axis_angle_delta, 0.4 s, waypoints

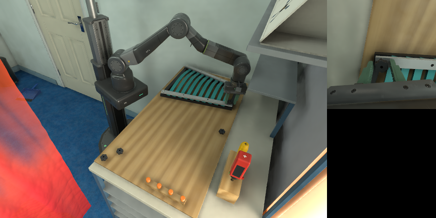R 681 315 61, -1 1 -100, -79 -61 0, 38. Base. Camera 1010 -538 745, -53 52 -67, 69 72 1

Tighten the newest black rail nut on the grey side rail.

position: 0.0 0.0 0.0; rotation: 0.72 -0.63 -0.28 0.2; gripper: 0.0
base: 0.0 0.0 0.0
